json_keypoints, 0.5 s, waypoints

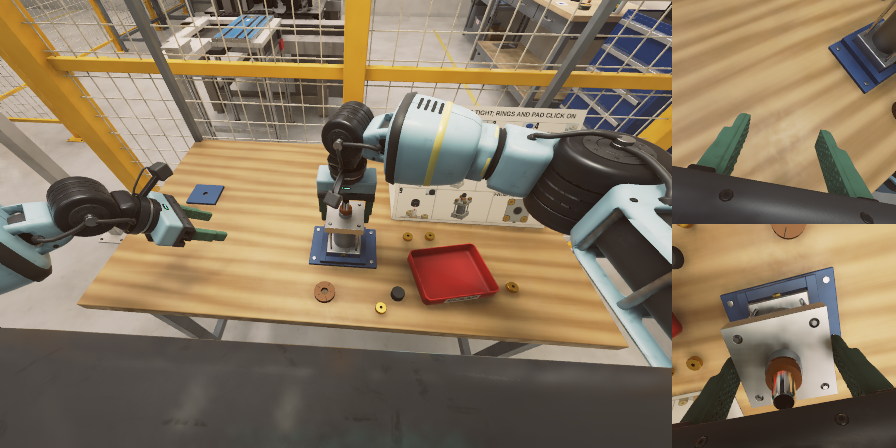R 499 4 129, 0 0 -100, 3 100 0, 84. L 455 294 125, 45 -45 -77, -71 -71 0, 64. Base. Camera 133 4 558, 62 3 -78, 6 -100 0
{"right": {"points": [498.6, 4.1, 249.0, 497.2, -47.9, 129.1, 499.9, 55.6, 128.9]}, "left": {"points": [401.3, 349.1, 217.4, 425.5, 264.7, 125.3, 485.2, 324.2, 125.1]}, "base": [0.0, 0.0, 0.000]}

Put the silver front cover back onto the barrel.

{"right": {"points": [498.7, 3.9, 244.0, 497.2, -53.5, 124.1, 500.2, 61.0, 123.9]}, "left": {"points": [401.6, 349.1, 217.2, 425.8, 264.8, 125.1, 485.5, 324.3, 124.9]}}
